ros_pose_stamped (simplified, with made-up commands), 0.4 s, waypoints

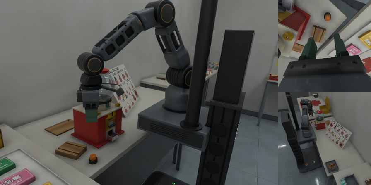R 232 426 188, 0 -1 -100, -69 72 -1, 48. Base. Camera -221 855 464, 50 -82 -29, -85 -53 5
pose: {position: {x: 0.2320, y: 0.4263, z: 0.1883}, orientation: {x: 0.373, y: -0.928, z: 0.004, w: 0.002}}
gripper: {position: 0.0477}
base: {forward: 0.0000, left: 0.0000, turn_left: 0.000}

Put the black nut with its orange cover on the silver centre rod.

pose: {position: {x: 0.2233, y: 0.4358, z: 0.0239}, orientation: {x: 0.373, y: -0.928, z: 0.002, w: 0.001}}
base: {forward: 0.0001, left: 0.0000, turn_left: 0.000}
